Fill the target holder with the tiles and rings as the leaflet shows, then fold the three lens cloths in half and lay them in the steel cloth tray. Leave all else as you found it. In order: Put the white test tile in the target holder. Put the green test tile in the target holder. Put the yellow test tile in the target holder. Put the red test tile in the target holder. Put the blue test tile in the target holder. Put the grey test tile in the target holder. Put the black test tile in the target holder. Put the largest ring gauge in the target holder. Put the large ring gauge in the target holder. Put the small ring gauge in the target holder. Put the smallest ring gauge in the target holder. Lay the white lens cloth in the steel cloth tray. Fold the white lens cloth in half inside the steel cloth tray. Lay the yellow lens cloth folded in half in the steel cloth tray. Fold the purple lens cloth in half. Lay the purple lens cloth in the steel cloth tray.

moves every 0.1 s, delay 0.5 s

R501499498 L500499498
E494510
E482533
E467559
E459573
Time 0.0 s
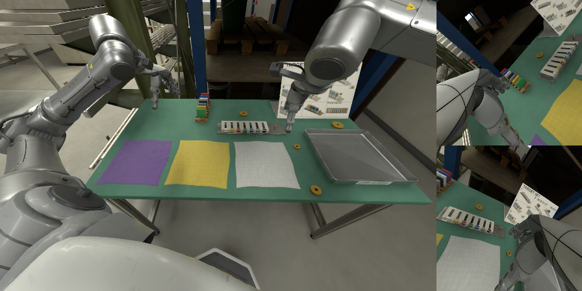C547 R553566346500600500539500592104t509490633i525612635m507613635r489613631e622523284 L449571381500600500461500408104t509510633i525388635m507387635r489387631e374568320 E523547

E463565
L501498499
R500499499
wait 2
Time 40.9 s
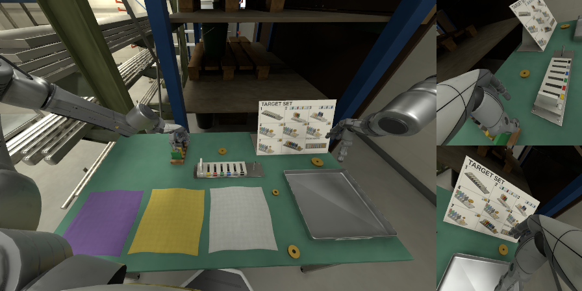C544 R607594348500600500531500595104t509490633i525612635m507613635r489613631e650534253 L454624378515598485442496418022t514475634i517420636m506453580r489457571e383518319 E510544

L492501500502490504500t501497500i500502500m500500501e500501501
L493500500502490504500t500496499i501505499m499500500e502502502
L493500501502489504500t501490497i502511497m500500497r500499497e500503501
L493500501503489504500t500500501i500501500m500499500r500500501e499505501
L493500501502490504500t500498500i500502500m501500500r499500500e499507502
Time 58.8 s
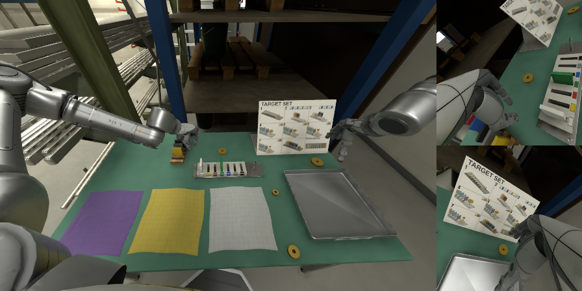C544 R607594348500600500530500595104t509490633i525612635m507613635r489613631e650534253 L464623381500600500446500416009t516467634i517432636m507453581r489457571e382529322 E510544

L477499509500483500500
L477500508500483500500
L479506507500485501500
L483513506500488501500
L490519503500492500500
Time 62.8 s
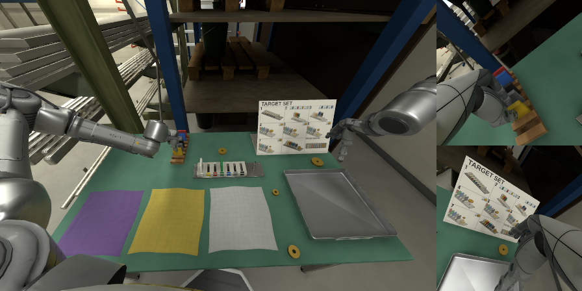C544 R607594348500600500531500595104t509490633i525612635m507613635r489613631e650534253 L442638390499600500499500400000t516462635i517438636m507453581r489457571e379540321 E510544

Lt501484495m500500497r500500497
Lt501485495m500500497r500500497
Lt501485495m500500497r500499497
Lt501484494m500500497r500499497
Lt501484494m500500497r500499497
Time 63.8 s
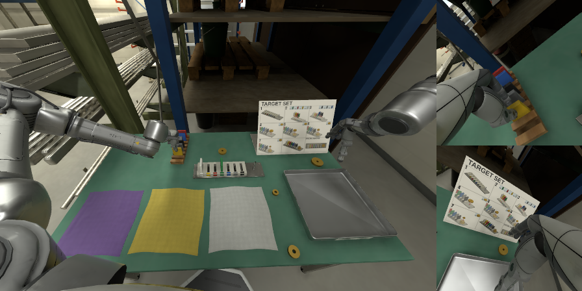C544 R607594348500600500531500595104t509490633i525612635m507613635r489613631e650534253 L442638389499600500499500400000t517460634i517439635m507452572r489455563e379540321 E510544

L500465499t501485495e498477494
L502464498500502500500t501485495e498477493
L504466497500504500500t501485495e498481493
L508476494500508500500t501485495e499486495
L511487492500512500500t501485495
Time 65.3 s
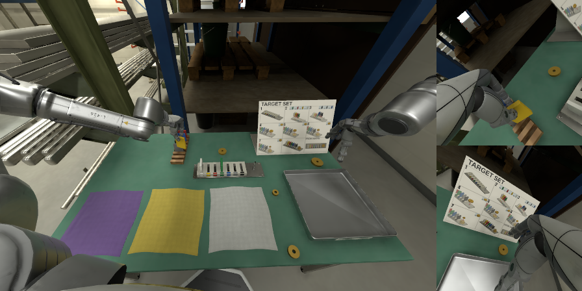C544 R607594348500600500531500595104t509490633i525612635m507613635r489613631e650534253 L453614383499600501461500408000t517460634i517439635m507451568r489454560e377524315 E510544

L513499491500514499500t501484494i502515494
L513499491500514500500t501484494
L514500491500515500500t500484494
L514500491500515500500t500485495
L513499491500514500500t500485495
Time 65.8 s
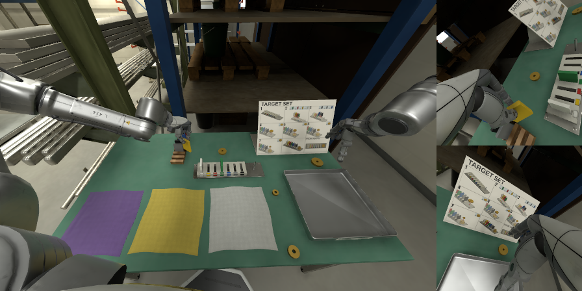C544 R607594348500600500531500595104t509490633i525612635m507613635r489613631e650534253 L461614379499600501441500420000t517461634i518440635m507451568r489454560e378523316 E510544

L513499491499514500500t500485495
L514500491499514500500t500484495
L515500491500514500500t500484495
L514499491500514500500t500484495
L513499491500514500500t500484494
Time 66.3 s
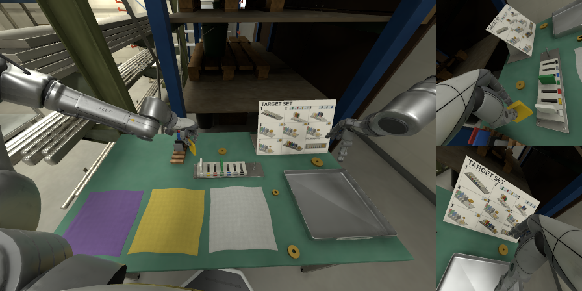C544 R607594348500600500531500595104t509490633i525612635m507613635r489613631e650534253 L468615375500600501421501439000t517460634i518440635m507451568r489454560e383519319 E510544

L513499491500514500500t500484494
L514500491500514500500t500484494
L514500492500513500500t500485495e530490510
L512501492500513500500t500485495e516503509
L509509490499513500500t500485495e511512511
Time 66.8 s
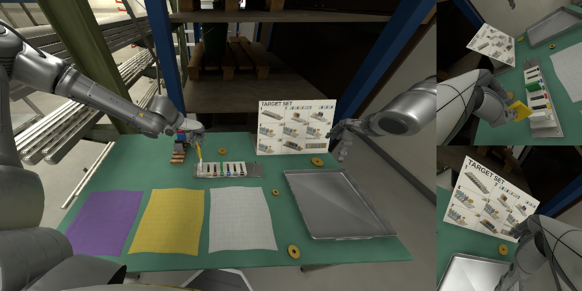C544 R607594348500600500531500595104t509490633i525612635m507613635r489613631e650534253 L476615370500600501407500464000t517460634i518440635m507451568r489454560e397507324 E510544

L509516491499512500500t500484494e512517514
L508522494499508500500t500484494e509521514
L504526497500504499500t500484494e503526513
L500525498500501499500t500485495e498526510
L498520498t500485495
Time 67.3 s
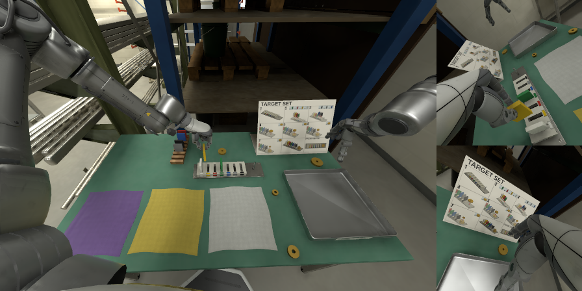C544 R607594348500600500531500595104t509490633i525612635m507613635r489613631e650534253 L484616366500600501401500489000t517460634i518440635m507451568r489454560e409504329 E510544

L498513499t500485495
L499508500t500484494
Lt500484494
Lt500484494
Lt500485495
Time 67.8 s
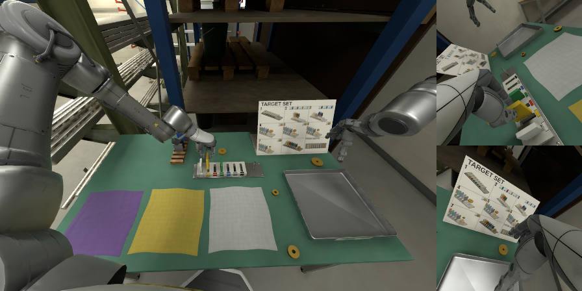C544 R607595348500600500531500595104t509490633i525612635m507613635r489613631e650534253 L486629365500600500400500497000t517460634i518440635m507451568r489454560e410515334 E510544

Lt500485495
Lt500485495
L500501499501498500500t500484494
L500502499502496501500t500484494
L499502499501496501500t500484494
L499501499t500484495
L500501499t500485495
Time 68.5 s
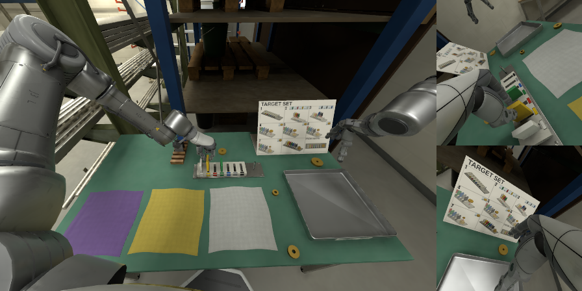C544 R607594348500600500531500595104t509490633i525612635m507613635r489613631e650534253 L486631365500600500400501497000t517460634i518440635m507451568r489454560e409518335 E510544

L500501499t500485494
L499502499t500484494
L499502499t500484494
L499503499t500484495
L499504499t500484495
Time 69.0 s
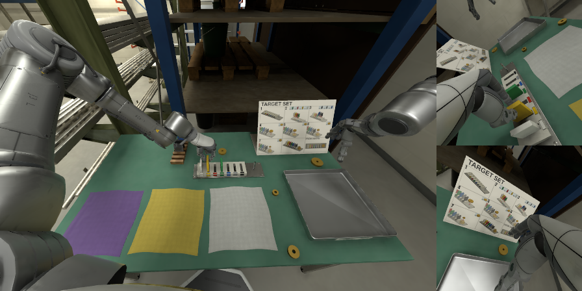C544 R607594348500600500531500595104t509490633i525612635m507613635r489613631e650534253 L486633365499600502400500492000t517460634i518440635m507451568r489454560e407520335 E510544

L499504499t500484495
L499504499t500484494
L499505499t500484494
L499505499t500484494
L500504499t500484494
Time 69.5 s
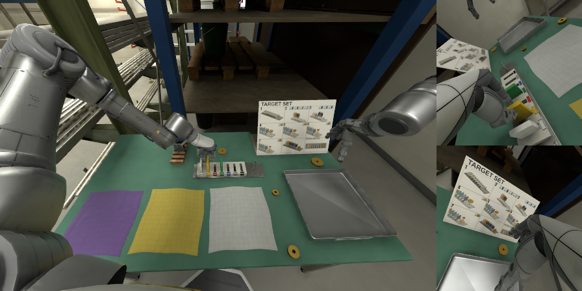C544 R607594348500600500531500595104t509490633i525612635m507613635r489613631e650534253 L486634365499600502400500492000t517460634i518440635m507451568r489454560e407521335 E510544

L500504499t500484494
L499503499t500484494
L499502499t500484494
Lt500484494
Lt500484494
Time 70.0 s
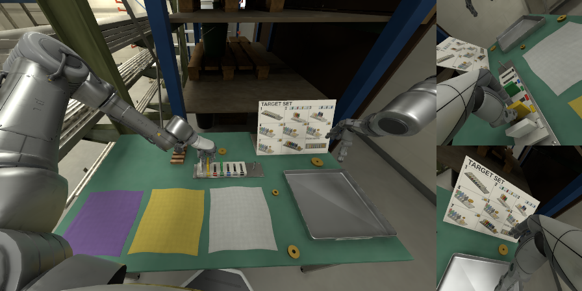C544 R607594348500600500531500595104t509490633i525612635m507613635r489613631e650534253 L486637365499600501400499492000t517460634i518440635m507451568r489454560e407525336 E510544

Lt500485494
Lt500484494
Lt500486495i502514495
Lt500494498i501506498
Lt500500501i500499500
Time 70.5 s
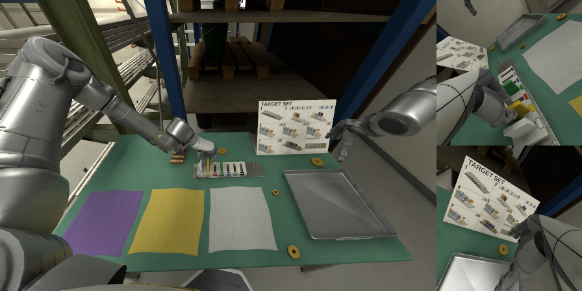C544 R607595348500600500531500595104t509490633i525612635m507613635r489613631e650534253 L486639365499600502400500492000t517460634i518439635m507451568r489454560e407526336 E510544

Lt500501500
hold
Lt500501499i500500499
Lt500502500i500498500
Lt500503500i500497500
Lt500502500
L499498499i499498500m500502503r500502504
L499496499m500501504r500501506
L499492499i499499500m500501508r500501507
L499489499m499499505r500501506
L499487499i500499500m499500503r500501505
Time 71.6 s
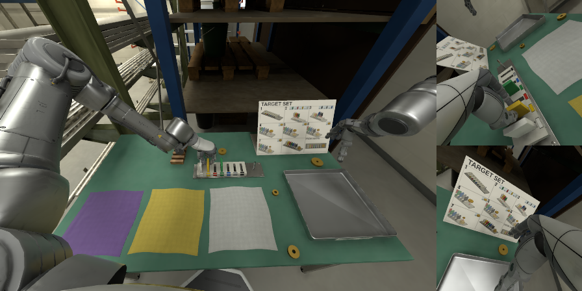C544 R607595348500600500531500595104t509490633i525612635m507613635r489613631e650534253 L486639365499600502400500492004t516464634i518436635m507451568r489454560e407526336 E510544

L500487499m500500502
L499489499m500500502r500500502
L499492499m500500502
Lm500500502
L500498499m500500502
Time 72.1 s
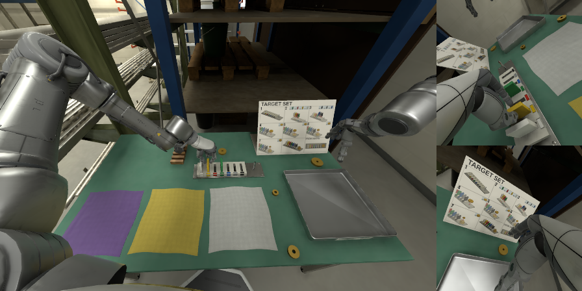C544 R607594348500600500531500595104t509490633i525612635m507613635r489613631e650534253 L486635365499600502400500492006t516465634i517434635m507452575r489456568e407522335 E510544

Lm500500502
Lm500500502
Lt499502500i499499500
L497498501500499500500
L495496505500496499500
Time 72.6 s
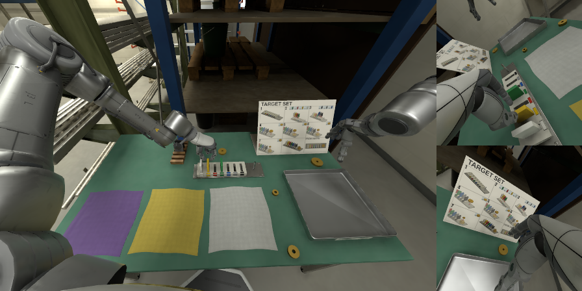C544 R607594348500600500531500595104t509490633i525612635m507613635r489613631e650534253 L486631365499600502400500492006t516465634i517433635m507453578r489456571e408519334 E510544

L490492512500491499500
L485488518500487500500
L483485522500485500500
L483486523501484500500
L483489524501483500500
L483493523500483500500
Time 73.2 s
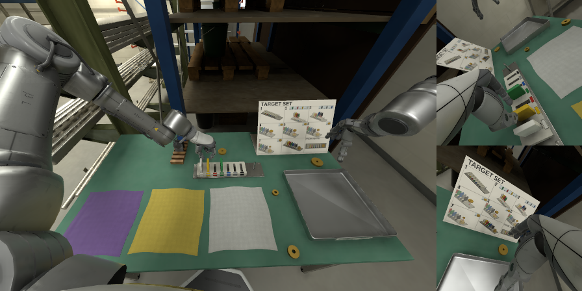C544 R607595348500600500530500595104t509490633i525612635m507613635r489613631e650534253 L484630368500600501401500486008t516467634i516432635m507453580r489456571e405518333 E510544

L482497523500484500500
L483499523501484500500
L483499523501484500500
L483499523500484500500
L483499522500484500500
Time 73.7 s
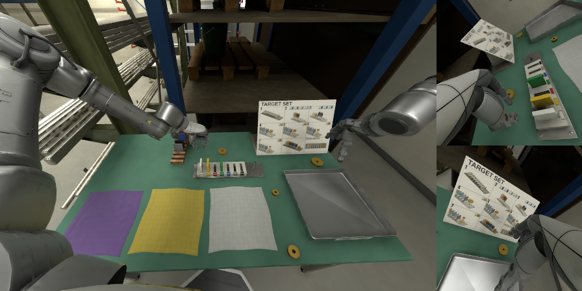C544 R607594348500600500531500595104t509490633i525612635m507613635r489613631e650534253 L475624381500600501410500457008t516467634i516432635m507453580r489456571e400516330 E510544

L483499523501484500500
L483499523501484500500
L483499523501483500500
L483499523501483500500
L483499523500484500500
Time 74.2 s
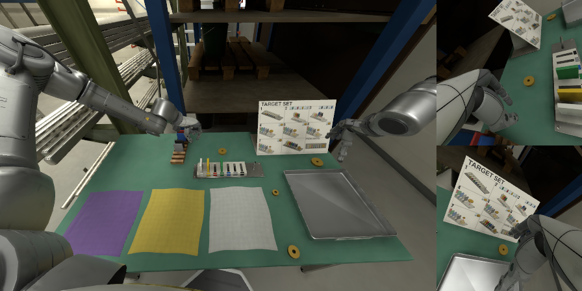C544 R607594348500600500531500595104t509490633i525612635m507613635r489613631e650534253 L466624394500600500427500432008t516467634i516432635m507453580r489456571e396520329 E510544

L484498523500484500500
L483499523501484500500
L483500523501484500500e509507507
L483499523501484500500e512505508
L484498523501484500500e509509507
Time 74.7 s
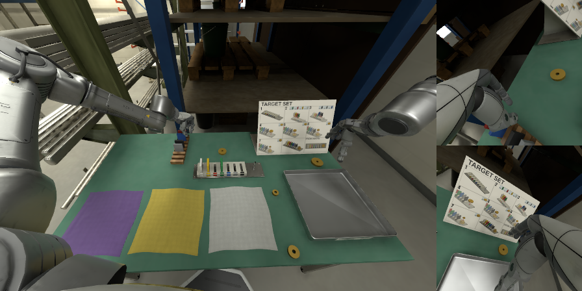C544 R607594348500600500531500595104t509490633i525612635m507613635r489613631e650534253 L457624407500600500451500413008t516467634i516432635m507453580r489456571e395524330 E510544

L483499522500484500500e507514507
L485504521500485500500
L487511518501486501500
L491517512501491501500
L497521504
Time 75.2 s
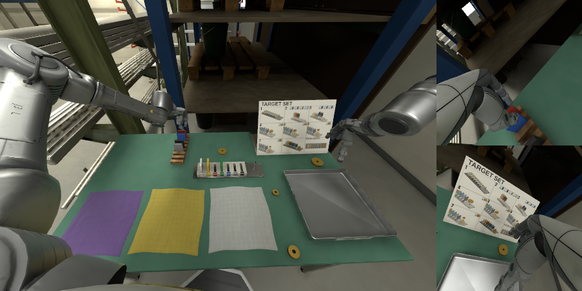C544 R607594348500600500531500595104t509490633i525612635m507613635r489613631e650534253 L448623420501600500479500402008t516467634i516432635m507453580r489456571e398527332 E510544

L499517500
L499511499
L500505498
L500501499
hold
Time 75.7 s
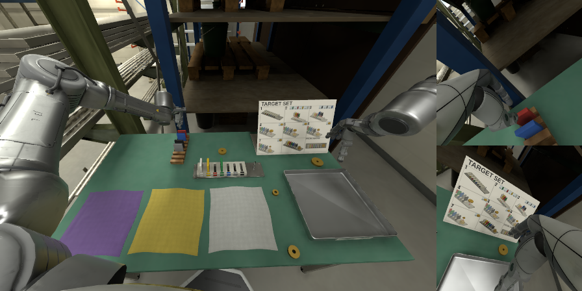C544 R607594348500600500531500595104t509490633i525612635m507613635r489613631e650534252 L443630428501600500499500400008t516467634i516432635m507453580r489456571e401535335 E510544

hold
hold
L500500498500499500500
L500502498
L500504498500499500500
L499505498
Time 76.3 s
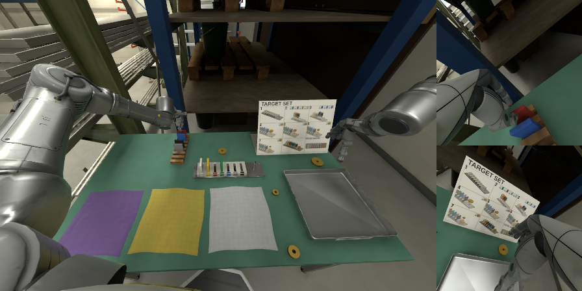C544 R607594348500600500531500595104t509490633i525612635m507613635r489613631e650534252 L443634428500600500499500400008t516467634i516432635m507453580r489456571e402538336 E510544

L499505499
L500504499
L500503499
L500503498
L500503498
L500503499
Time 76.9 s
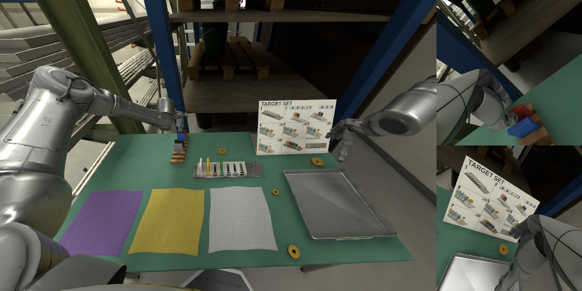C544 R607594348500600500531500595104t509490633i525612635m507613635r489613631e650534252 L442636428500600500500500400008t516467634i516432635m507453580r489456571e402540336 E510544

L499501499
Le506499503
hold
hold
hold
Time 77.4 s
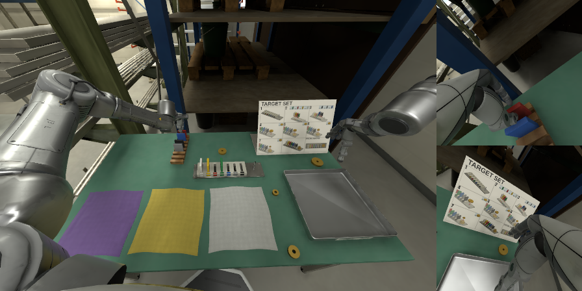C544 R607594348500600500531500595104t509490633i525612635m507613635r489613631e650534252 L443638428500600500500500400008t516467634i516432635m507453580r489456571e402542336 E510544

Lt500497500i500504500
Lt501496500
Li501505500
Lt501497500i501505500
Lt500497500i500505500
